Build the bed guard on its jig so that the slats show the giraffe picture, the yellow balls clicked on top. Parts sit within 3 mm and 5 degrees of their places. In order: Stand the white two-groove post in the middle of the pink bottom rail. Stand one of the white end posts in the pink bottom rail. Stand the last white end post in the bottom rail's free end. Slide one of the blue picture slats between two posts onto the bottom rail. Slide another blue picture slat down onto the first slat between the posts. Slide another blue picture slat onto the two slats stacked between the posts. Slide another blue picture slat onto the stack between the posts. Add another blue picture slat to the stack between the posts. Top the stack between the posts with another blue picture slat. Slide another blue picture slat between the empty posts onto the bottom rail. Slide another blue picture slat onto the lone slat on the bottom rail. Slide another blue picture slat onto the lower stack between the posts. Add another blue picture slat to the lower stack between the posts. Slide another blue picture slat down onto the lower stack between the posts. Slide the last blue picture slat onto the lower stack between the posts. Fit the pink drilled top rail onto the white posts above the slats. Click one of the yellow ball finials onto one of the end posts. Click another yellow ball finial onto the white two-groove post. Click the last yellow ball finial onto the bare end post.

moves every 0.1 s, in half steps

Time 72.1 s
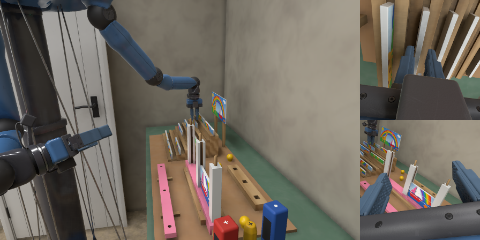C517 R448550391568493573562452438094e365553415 L520607604500600499401500486020e465530549

L505538502500500500500
L502528499
L500514500
L500504500
hold
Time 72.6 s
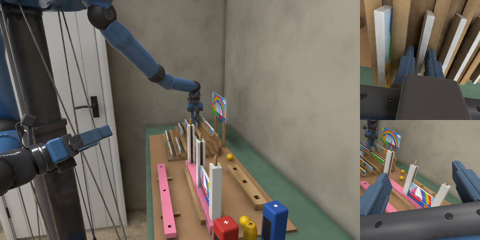C517 R448550391568493573562452438094e365553415 L521613604500600499401500486020e468526552

hold
L500500500500500500480
hold
hold
hold
hold
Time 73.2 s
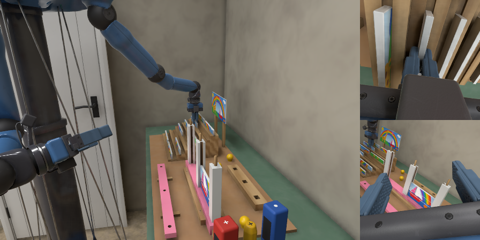C517 R448550391568493573562452438094e365553415 L521613604500600499401500486008e468526552

hold
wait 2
L500468500
L500438491
L503438453
L505450412
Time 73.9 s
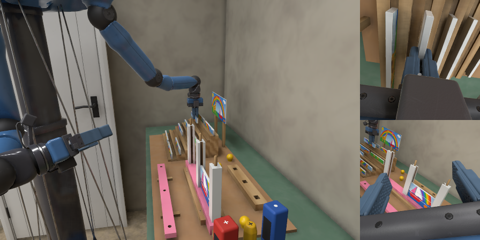C517 R448550391568493573562452438094e365553415 L521603600501600500401500486008e464533545

L506466386
L508476371
L508482367
L509484369
L507484370
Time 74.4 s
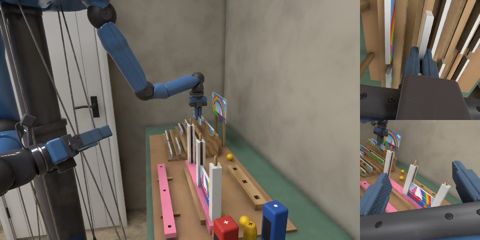C517 R448550391568493573562452438094e365553415 L523596566500600500401500486008e455545525

L507482370
L508482367
L508482367
L508482367
L511482368
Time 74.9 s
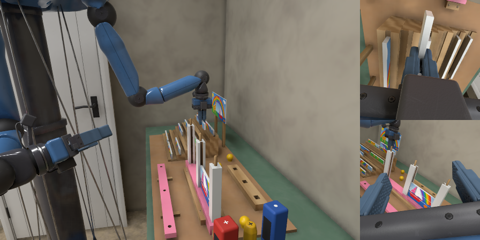C517 R448550391568493573562452438094e365553416 L526591530500600500401500486008e450549512

L509482369
L509482369
L509482369
L508480367
L508482367
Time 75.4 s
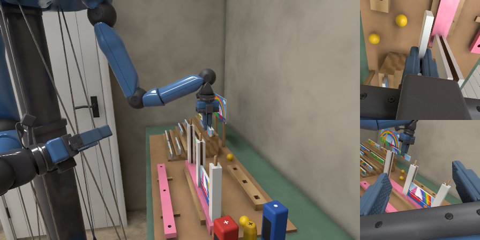C517 R448550391568493573562452438094e365553415 L528586498500600500401500486008e452548502

L510482366
L511482368
L508480367
L508480367
L509482369
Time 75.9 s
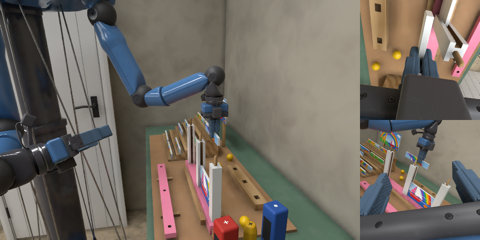C517 R448550391568493573562452438094e365553415 L531581461500600500401500486008e460543489

L508482371
L508482380
L505484408
L503490439
L502494466
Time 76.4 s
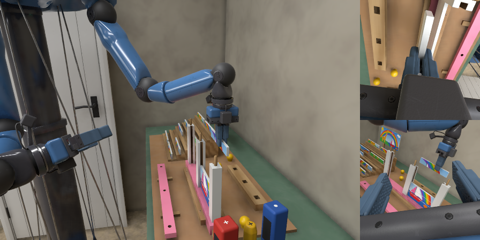C517 R448550391568493573562452437094e365553415 L533577430500600500401500486008e468534474

L503496481
hold
L499498498
hold
hold
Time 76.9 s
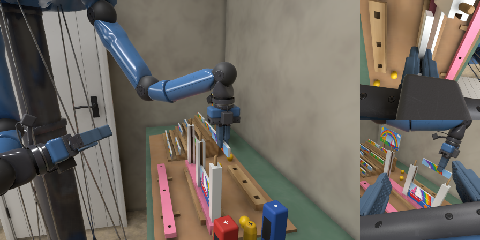C517 R448550391568493573562452438094e365553415 L533576427500600499401500486008e469533473

L477504497
L454508494
L449508494
L458506495
L474508496
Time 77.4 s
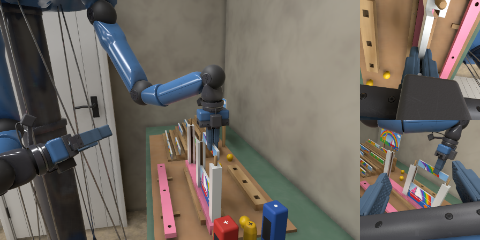C517 R448550391568493573562452438094e365553415 L524578426500600499401500486008e462538474

L488512497
L497514499
L500512500
L498506501
L498502501
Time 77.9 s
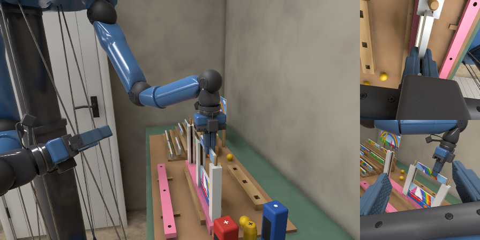C517 R448550391568493573562452438094e365553415 L522581426500600499401500486008e460539475

hold
hold
L500526500
L500554500
L501574502
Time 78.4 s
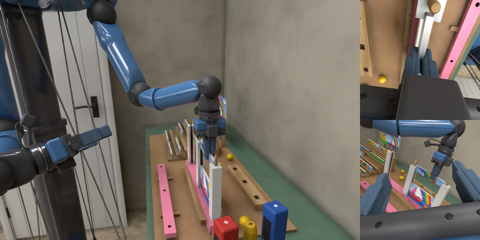C517 R448550391568493573562452438094e365553415 L522587426500600500401500486008e460539475

L503578501
L500564500
L498546501
L498532501
L500520500500500500512
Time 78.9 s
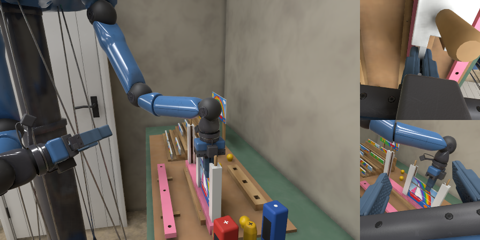C517 R448550391568493573562452438094e365553415 L522603426500600499401500486008e459540476

L500508500
hold
hold
L500500500
hold
hold
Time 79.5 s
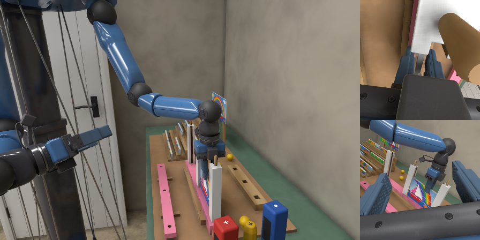C517 R448550391568493573562452438094e365553415 L522605426500600499401500486020e459540476

L501472502
L504448509
L520452544
L535470583
L542482608
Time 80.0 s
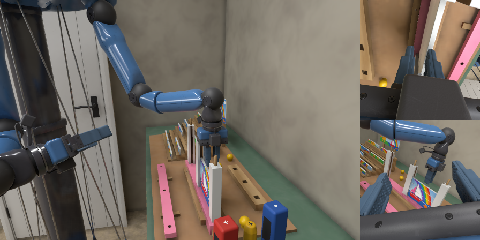C517 R448550391568493573562452437094e365553415 L526595435500600499401500486020e460541480

L542488619
L533494623
L522496624502500499500
L513502626
L506504626
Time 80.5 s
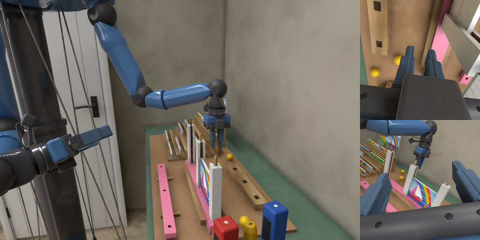C517 R448550391568493573562452438094e365553416 L534594469500600499401500486020e458545494

L504504627
L506506626
L509506628
L507506628
L506506626
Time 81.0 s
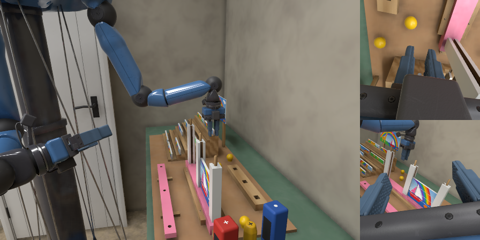C517 R448550391568493573562452438094e365553415 L535595502500600499401500486020e456547506

L505506625
L506504626
L507504628
L507504624
L507504618
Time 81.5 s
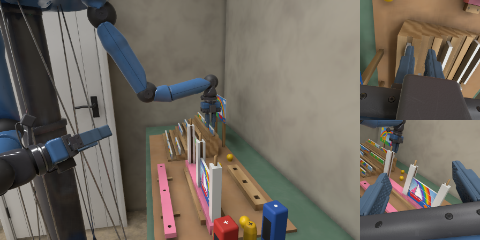C517 R448550391568493573562452438094e365553415 L537597537500600499401500486020e461544517

L506502592
L503500560
L502500528
L501500506
hold
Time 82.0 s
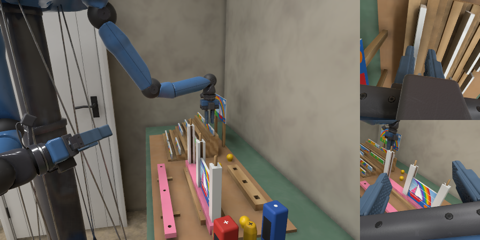C517 R448550391568493573562452438094e365553415 L538597555500600499401500486020e464541524

hold
hold
hold
L505520502
L510538502
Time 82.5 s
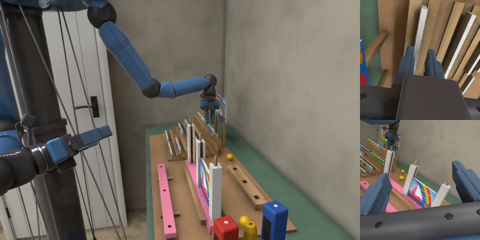C517 R448550391568493573562452438094e365553415 L538598555500600500401500486020e465541524

L509540500
L504534500
L500522500
L498510501
hold
